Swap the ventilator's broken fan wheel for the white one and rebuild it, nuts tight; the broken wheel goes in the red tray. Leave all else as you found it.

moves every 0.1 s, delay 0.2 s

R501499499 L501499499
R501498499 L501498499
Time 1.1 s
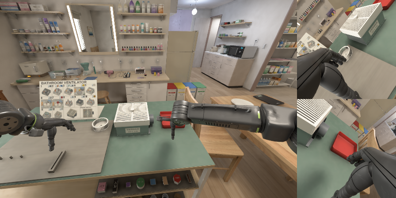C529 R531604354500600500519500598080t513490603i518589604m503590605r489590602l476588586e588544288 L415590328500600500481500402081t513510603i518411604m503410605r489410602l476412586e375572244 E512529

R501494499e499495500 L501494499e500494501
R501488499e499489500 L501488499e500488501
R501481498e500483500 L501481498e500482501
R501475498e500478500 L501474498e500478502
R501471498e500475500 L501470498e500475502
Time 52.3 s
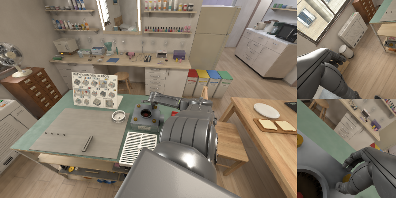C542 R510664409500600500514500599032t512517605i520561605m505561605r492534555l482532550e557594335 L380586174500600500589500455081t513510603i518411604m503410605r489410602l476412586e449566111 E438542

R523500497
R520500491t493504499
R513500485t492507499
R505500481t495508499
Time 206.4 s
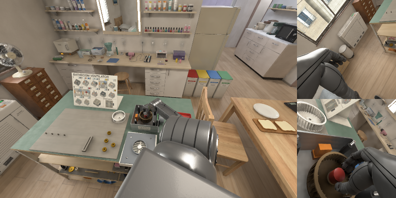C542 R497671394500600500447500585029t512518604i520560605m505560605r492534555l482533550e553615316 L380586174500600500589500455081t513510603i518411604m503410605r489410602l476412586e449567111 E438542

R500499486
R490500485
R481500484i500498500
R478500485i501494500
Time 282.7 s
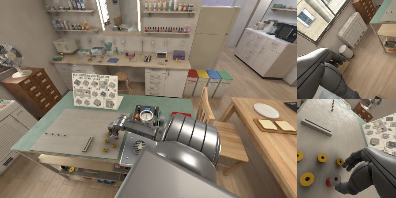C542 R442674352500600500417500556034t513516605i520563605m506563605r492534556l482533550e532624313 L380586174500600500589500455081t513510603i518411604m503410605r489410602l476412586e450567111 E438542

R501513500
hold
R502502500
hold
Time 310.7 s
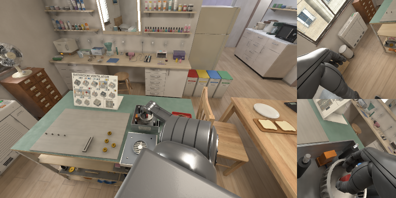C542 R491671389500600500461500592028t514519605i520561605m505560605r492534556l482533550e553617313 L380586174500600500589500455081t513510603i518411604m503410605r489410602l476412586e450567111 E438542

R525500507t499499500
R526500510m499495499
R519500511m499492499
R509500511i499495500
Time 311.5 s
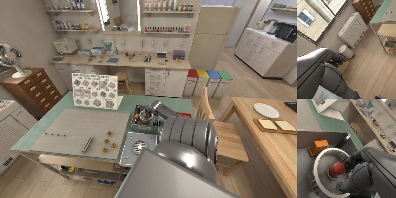C542 R499671392500600500461500592028t513518604i520560606m505559605r492534556l482533550e556614315 L380586174500600500589500455081t513510603i518411604m503410605r489410602l476412586e449567111 E438542

R497500498i500501500
R500499499
hold
hold
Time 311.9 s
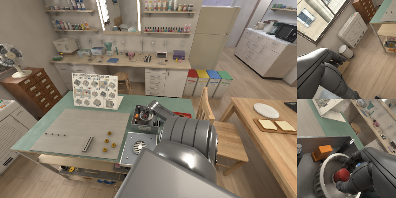C542 R495672391500600500461500592029t513518605i520559606m505560605r492534556l482533550e555615315 L380586174500600500589500455081t513510603i518411604m503410605r489410602l476412586e450567111 E438542

R502499505
R501499509
R493499505
R485500498
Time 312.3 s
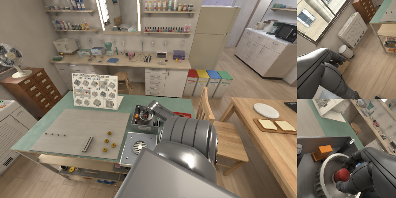C542 R495671391500600500461500592029t513518605i520560606m505561605r492534556l482533550e554615315 L380586174500600500589500455081t513510603i518411604m503410605r489410602l476412586e449567111 E438542

R485500491t500504500
R490499488t501505500
R498500485t501505500
R505500485t501501500
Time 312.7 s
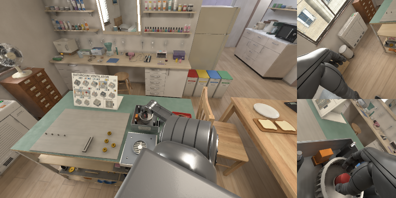C542 R492671392500600500461500592032t512515605i520560606m505560605r492534556l482533550e552616316 L380586174500600500589500455081t513510603i518411604m503410605r489410602l476412586e449567111 E438542

R513500492
R519500500t500499500e514492499
R524500507
R526500510m499494499
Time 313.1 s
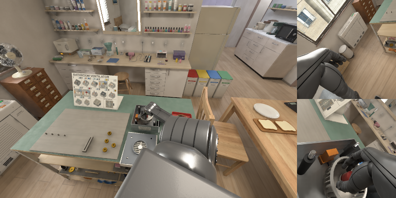C542 R492671387500600500461500592029t513519605i520560606m506563606r492534556l482533550e554617313 L380586174500600500589500455081t513510603i518411604m503410605r489410602l476412586e450567111 E438542

R519500511m499492499
R510500513i499496499m500494499
R500499513i499494499m500499500
R493499511i499496499m500501500
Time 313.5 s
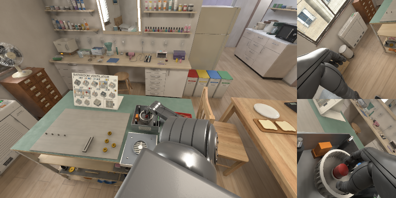C542 R499672390500600500461500592030t513519605i521564606m505559605r492534556l482533550e558613314 L380586174500600500589500454081t513510603i518411604m503410605r489410602l476412586e450567111 E438542

R488499505i500499500m500502500
R483500499i500501500
R481500494
R480499492
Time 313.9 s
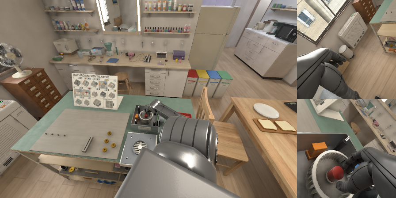C542 R497671394500600500461500592028t513518605i520559605m505559605r492534556l482533550e555613317 L380586174500600500589500455081t513510603i518411604m503410605r489410602l476412586e449567111 E438542

R485499489t505504499
R491499488t505506499
R499500486t503504499
R506500486t500501500
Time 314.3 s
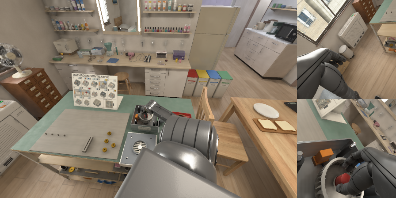C542 R491671391500600500461500592032t511516605i520560605m505560605r492534556l482533550e552615316 L380586174500600500589500455081t513510603i518411604m503410605r489410602l476412586e449567111 E438542

R513500492t499499500
R519500500
R524500506
R526501510m499495499
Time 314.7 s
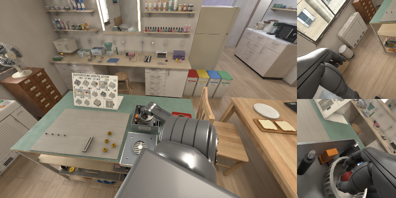C542 R492671387500600500461500592030t513519604i520560605m506563606r492534556l482533550e554616313 L380586174500600500589500455081t513510603i518411604m503410605r489410602l476412586e450567111 E438542

R519501511m499492499
R510500513i499495500m499493499
R500499513i499493500m500499500
R493499511i499496500
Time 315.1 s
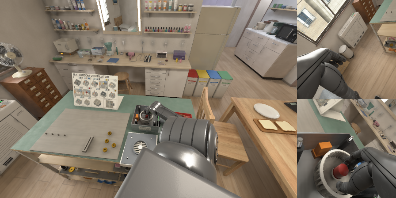C542 R499672390500600500461500592032t513518604i521565606m505561605r492534556l482533550e558614314 L380586174500600500589500454081t513510603i518411604m503410605r489410602l476412586e450567111 E438542

R488499505i500500499m500502500
R483499499
R481500494i500501500
R480500492
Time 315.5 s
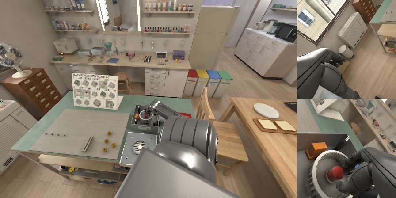C542 R497672394500600500461500592029t512518604i520559605m505559605r492534556l482533550e554614317 L380586174500600500589500455081t513510603i518411604m503410605r489410602l476412586e450567111 E438542

R485500490t505504500
R491499488t505506500
R499500486
R506499486t500501500
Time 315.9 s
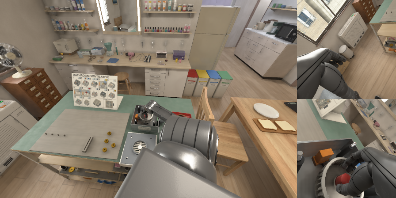C542 R491672391500600500461500592032t511516604i520560605m505560605r492534556l482533550e552616316 L380586174500600500589500455081t513510603i518411604m503410605r489410602l476412586e449567111 E438542

R513500492
R519500500
R524500506
R526500509m499495499
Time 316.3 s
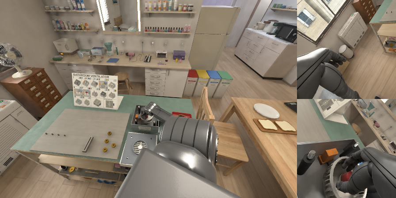C542 R492672387500600500461500592029t513519604i520560605m505563606r492534556l482533550e554616313 L380586174500600500589500455081t513510603i518411604m503410605r489410602l476412586e450567111 E438542

R519500511m499493499
R509500511m500494499
R495499506i499494499m500499500
R485499500i499495499
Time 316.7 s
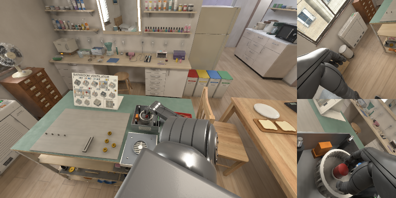C542 R499672390500600500461500592031t513519604i521565606m505561605r492534556l482533550e558614313 L380586174500600500589500454081t513510603i518411604m503410605r489410602l476412586e450567111 E438542

R485499497i500499500m500502500
hold
hold
Ri500501500
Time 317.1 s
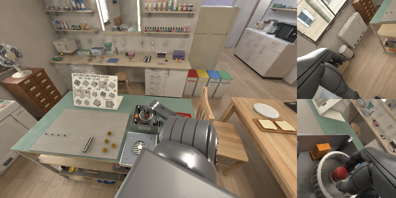C542 R496672391500600500461500592028t513519604i520559605m505560605r492534556l482533550e555614315 L380586174500600500589500455081t513510603i518411604m503410605r489410602l476412586e449567111 E438542

hold
hold
R502500505
R502500508
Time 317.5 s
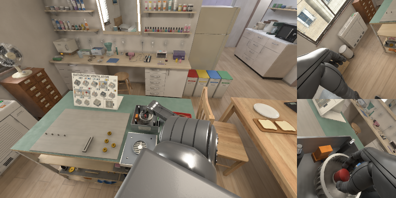C542 R495672391500600500461500592029t513519604i520560605m505561605r492534556l482533550e555615315 L380586174500600500589500455081t513510603i518411604m503410605r489410602l476412586e449567111 E438542

R494500505
R485500498t499501500
R484499491t499503500
R490499487t501505500
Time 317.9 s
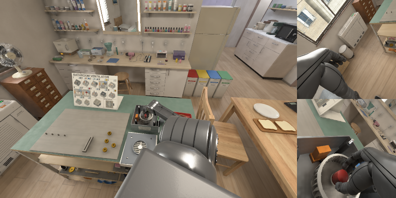C542 R495672393500600500461500592032t513516605i520560605m505560605r492534556l482533550e554615316 L380586174500600500589500455081t513510603i518411604m503410605r489410602l476412586e450567111 E438542

R498500486
R505500486t501501500
R513500492500500500500
R519500500t500499500
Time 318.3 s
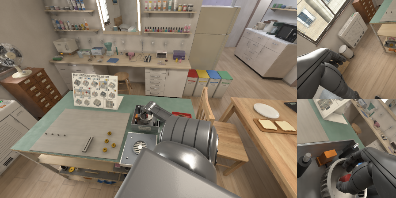C542 R491672389500600500461500592029t512519605i520560605m505560605r492534556l482533550e553616315 L380586174500600500589500455081t513510603i518411604m503410605r489410602l476412586e450567111 E438542

R524500506
R526500509m499494499
R519500511m499492499
R510500513i499495500m500493499e501493510
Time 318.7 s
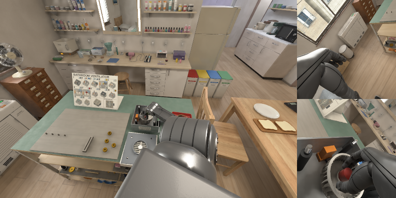C542 R497672389500600500461500592033t513518605i521563606m506566606r492534556l482533550e558614313 L380587174500600500589500454081t513510603i518411604m503410605r489410602l476412586e450567111 E438542

R500499513i499493499m500499500
R493499511m500501500
R487499506i500499500m500502500
R483500499i500501500m500502500
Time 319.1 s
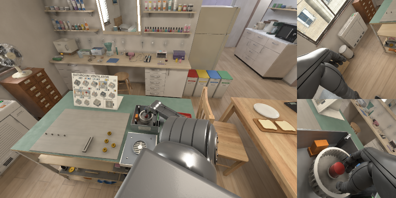C542 R499672392500600500461500592028t513518605i520561605m505558605r492534556l482533550e557613316 L380586174500600500589500455081t513510603i518411604m503410605r489410602l476412586e449567111 E438542

R481500494
R480500492t502502500m500503501
R485500489t505504500m500503501
R492499488m500501500
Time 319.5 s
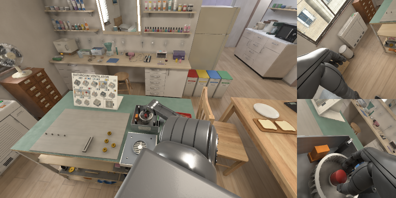C542 R494672392500600500461500592033t508514605i520560605m505560605r492534556l482533550e553615317 L380586174500600500589500455081t513510603i518411604m503410605r489410602l476412586e449567111 E438542

R499500486t503504500
R505500486t500501500m500499500
R513500492t499500500
R519499500t499499500
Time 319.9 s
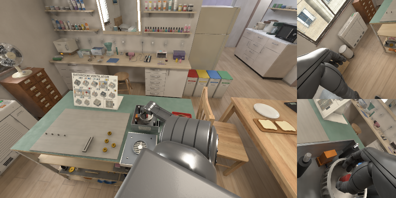C542 R491672389500600500461500592029t513519605i520560605m505561605r492534556l482533550e553616315 L380586174500600500589500455081t513510603i518411604m503410605r489410602l476412586e450567111 E438542

R525500506
R526500509m499494498
R519500511m499492498
R510500513i498495500m499492498
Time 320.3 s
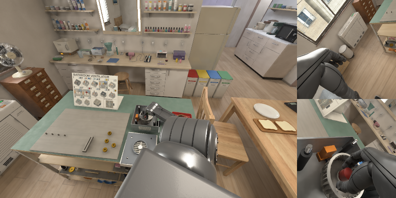C542 R496672388500600500461500592033t513519605i521563605m506566607r492534556l482533550e558614314 L380586174500600500589500455081t513510603i518411604m503410605r489410602l476412586e450567111 E438542

R500499513i498493500m500499500
R493499512i499495500
R487500505i500499500m500502501
R483500499m500503501
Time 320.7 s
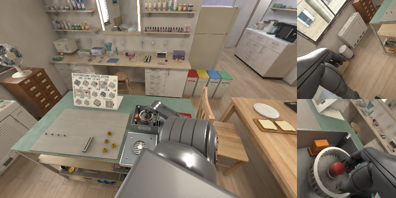C542 R499672393500600500461500592028t513518605i519560606m505558605r492534556l482533550e556613317 L380586174500600500589500455081t513510603i518411604m503410605r489410602l476412586e449567111 E438542

R481500494i501501500
R480500492m501504501
R485499490i500501500
R492499488t504505500m500501500
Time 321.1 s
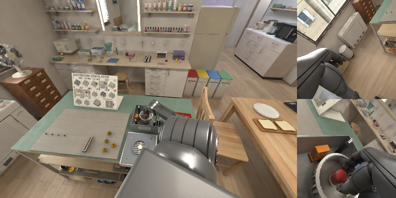C542 R494672392500600500461500592033t509514605i520560606m505560605r492534556l482533550e553615317 L380586174500600500589500455081t513510603i518411604m503410605r489410602l476412586e449567111 E438542

R499500486m500500499
R505500486t500501500
R513500492m500499500
R520500500
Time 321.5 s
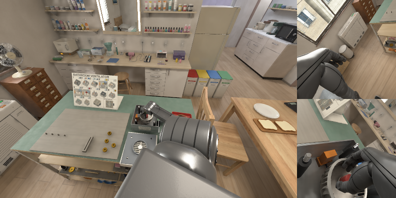C542 R491672389500600500461500592029t514519605i520560606m505561605r492534556l482533550e553616315 L380586174500600500589500455081t513510603i518411604m503410605r489410602l476412586e450567111 E438542

R524500506
R526500510m498495499
R520500512m498492498
R510500512i499495499m499492498
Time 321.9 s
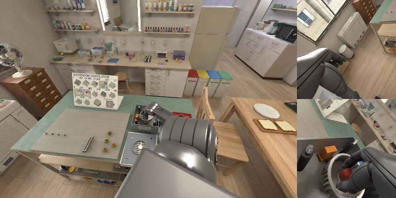C542 R496672388500600500461500592032t513519605i520561606m507567607r492534556l482533550e557615314 L380587174500600500589500455081t513510603i518411604m503410605r489410602l476412586e450567111 E438542

R495500506i499494499m500498500
R485499499i499495499m500501500
R485499496i500499500
R491499497
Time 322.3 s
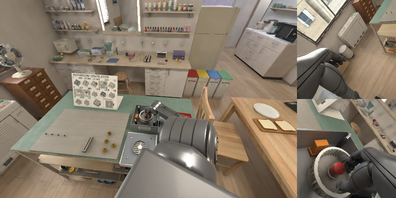C542 R498672392500600500461500592028t513519605i520560605m505559605r492534556l482533550e556614316 L380586174500600500589500455081t513510603i518411604m503410605r489410602l476412586e449567111 E438542

Ri500501500
hold
hold
R502500505
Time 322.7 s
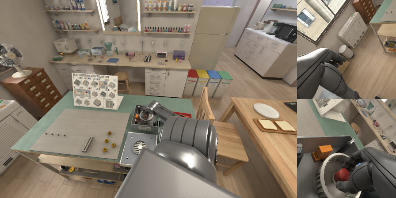C542 R495672391500600500461500592028t513519605i520560605m505560605r492534556l482533550e555614316 L380586174500600500589500455081t513510603i518411604m503410605r489410602l476412586e450567111 E438542

R502500509
R493500506
R484500498
R484500491
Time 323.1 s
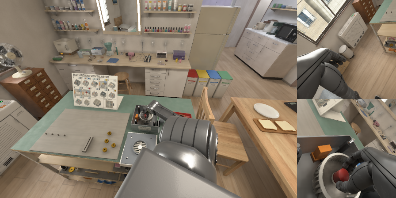C542 R495672392500600500461500592031t513517605i520560605m505560605r492534556l482533550e554614317 L380586174500600500589500455081t513510603i518411604m503410605r489410602l476412586e449567111 E438542

R490499488
R499499486t501504499
R505499486t500501499
R513500492
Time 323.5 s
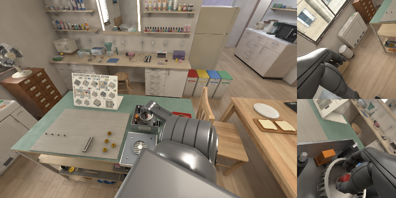C542 R491672390500600500461500592029t512518605i520560605m505560605r492534556l482533550e553616315 L380586174500600500589500455081t513510603i518411604m503410605r489410602l476412586e450567111 E438542

R519500500t500499500e514492499
R524501506
R527500510m499495499
R520500511m499492499
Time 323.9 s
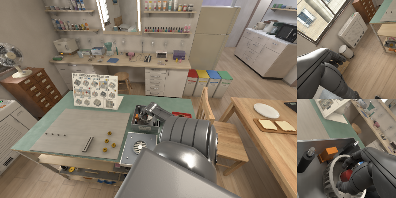C542 R494672388500600500461500592031t512519604i520560605m506565606r492534556l482533550e556615314 L380586174500600500589500455081t513510603i518411604m503410605r489410602l476412586e450567111 E438542

R510500513i499495500m500493499
R500500513i499494499m500499500
R493500511
R487499505i500499500m500502500
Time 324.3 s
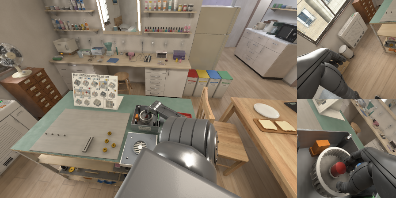C542 R500672391500600500461500592030t512518604i520563606m505559605r492534556l482533550e558612315 L380586174500600500589500454081t513510603i518411604m503410605r489410602l476412586e450567111 E438542

R483499499i500501501m500504501
R481500495
R480500492m500504501
R485499490t504503500
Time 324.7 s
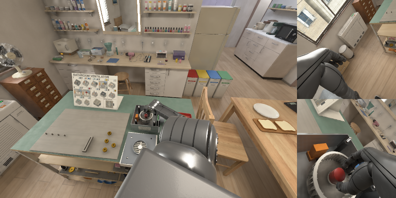C542 R496672393500600500461500592029t511517604i520560605m505558605r492534556l482533550e555613318 L380586174500600500589500455081t513510603i518411604m503410605r489410602l476412586e450567111 E438542

R491499488t504505500m500503500
R499500486t503504500m500502500
R505500486t500501500m500499500
R513500492
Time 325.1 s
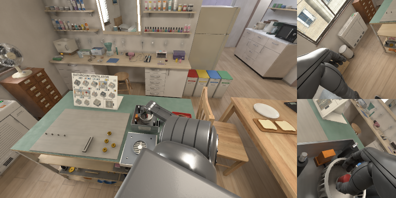C542 R491672390500600500461500592031t513518604i520560606m505562605r492534556l482533550e553615317 L380586174500600500589500455081t513510603i518411604m503410605r489410602l476412586e450567111 E438542

R519499500t499499500
R524500506
R526500510m499494499
R519501512i500499499m499492498
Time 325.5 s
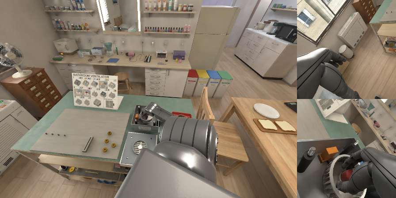C542 R494672388500600500461500592032t513519604i520560606m507566607r492534556l482533550e557614314 L380587174500600500589500455081t513510603i518411604m503410605r489410602l476412586e450567111 E438542

R510500512m499492498
R496499506i499494499m500499500
R485499499500498500500i499496499
R485500496500484500500i500499500m500502500
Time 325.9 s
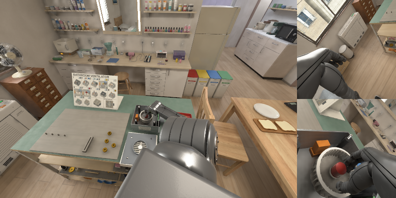C542 R499672391500600500461500592029t513518604i520561605m505558605r492534556l482533550e557612316 L380586174500600500589500455081t513510603i518411604m503410605r489410602l476412586e449567111 E438542

R490501496500468500500i500501500
R497501498500456500500m500501500
R502500499500451500500e511451541
R504499502500450500500
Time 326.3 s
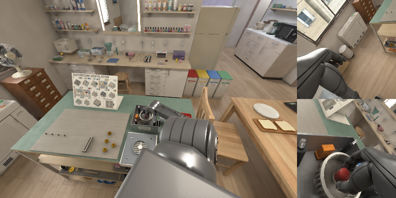C542 R495673390501600500443501582029t513518604i520560605m505560605r492534556l482533550e560606322 L380587174500600500589500454081t513510603i518411604m503410605r489410602l476412586e450567111 E438542

R503497503500452501500
R501496502500465502500
hold
hold
